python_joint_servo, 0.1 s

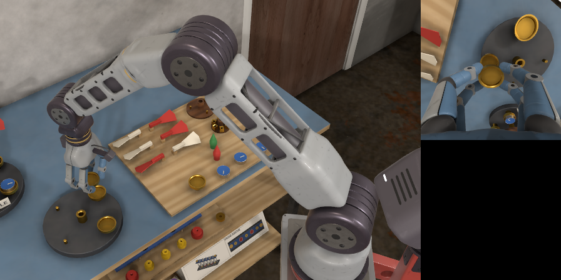R joints 15 40 92 0 49 -90, 877 -155 898, 0 1 -100, 26 96 1, 28, tips 19 -21 146, 18 23 146, -18 22 146, -18 -21 146. Torso joints 390. Camera 484 620 1906, 8 -68 -73, -99 -12 0
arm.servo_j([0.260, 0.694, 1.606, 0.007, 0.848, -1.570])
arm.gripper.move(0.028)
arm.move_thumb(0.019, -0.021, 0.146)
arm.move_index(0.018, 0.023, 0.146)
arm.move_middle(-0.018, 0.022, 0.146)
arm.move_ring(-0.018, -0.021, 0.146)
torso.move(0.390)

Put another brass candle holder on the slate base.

arm.servo_j([0.203, 0.778, 1.456, 0.011, 0.909, -1.515])
arm.gripper.move(0.013)
arm.move_thumb(0.019, -0.010, 0.142)
arm.move_index(0.018, 0.006, 0.141)
arm.move_middle(-0.018, 0.007, 0.141)
arm.move_ring(-0.018, -0.005, 0.140)
